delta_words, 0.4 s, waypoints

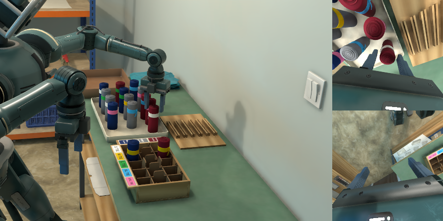R -201 640 1136, 0 100 0, 12 0 99, 110. L 0 811 1882, 0 100 0, 92 0 -40, 54. Base. Camera 921, 2 40 92, 100 -6 0

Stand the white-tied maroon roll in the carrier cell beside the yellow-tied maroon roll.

R right 0 L down 3 tipaway 0 B500500500
